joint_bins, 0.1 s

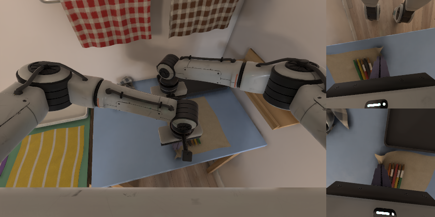R joints 74 8 -98 68 81 -77 -131, 491 -22 16, -4 -1 -100, 22 -98 0, 2. L joints 74 3 -105 96 69 -78 111, 338 -50 17, 5 1 -100, -22 98 0, 2. Torso joints 377. Base. Head 0 56. Camera 141 0 574, 56 0 -83, 0 -100 0

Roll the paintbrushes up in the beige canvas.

128 127 128 128 128 128 129 10 128 130 128 130 127 128 128 0 128 128 128 128 128 128
